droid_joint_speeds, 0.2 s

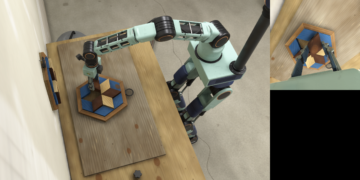R joints -11 57 -24 65 22 62 20, 664 -25 104, 0 -1 -100, -57 -82 1, 54. Torso joints 395. Base. Camera 753 865 1509, -18 -48 -86, -96 27 5

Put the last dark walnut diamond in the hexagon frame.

[-0.01, 0.01, 0.00, -0.01, 0.00, 0.00, 0.01, 0.68, 0.000, 0.000, 0.000, 0.00]
